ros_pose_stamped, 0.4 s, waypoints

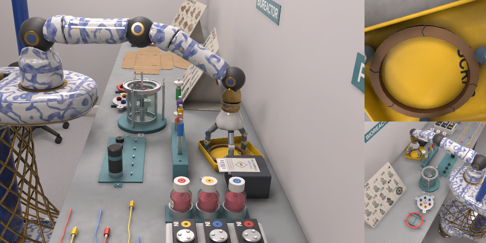R 695 -65 19, 0 -1 -100, 93 -37 0, 127, tips 0 -72 147, 61 35 147, -62 36 147. Base. Camera 637 -1291 668, -7 91 -41, 100 9 3
pose: {position: {x: 0.6952, y: -0.0653, z: 0.0188}, orientation: {x: 0.828, y: 0.560, z: -0.003, w: 0.002}}
gripper: {position: 0.1266}
thumb: {thumb_x: 0.0000, thumb_y: -0.0722, thumb_z: 0.1467}
index: {index_x: 0.0606, index_y: 0.0351, index_z: 0.1467}
middle: {middle_x: -0.0622, middle_y: 0.0356, middle_z: 0.1471}
base: {forward: 0.0000, left: 0.0000, turn_left: 0.000}

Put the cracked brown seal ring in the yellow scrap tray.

pose: {position: {x: 0.6954, y: -0.0655, z: 0.0186}, orientation: {x: 0.828, y: 0.560, z: -0.002, w: 0.002}}
gripper: {position: 0.1343}
thumb: {thumb_x: 0.0000, thumb_y: -0.0754, thumb_z: 0.1469}
index: {index_x: 0.0652, index_y: 0.0378, index_z: 0.1465}
middle: {middle_x: -0.0651, middle_y: 0.0368, middle_z: 0.1469}
base: {forward: -0.0001, left: 0.0000, turn_left: 0.000}
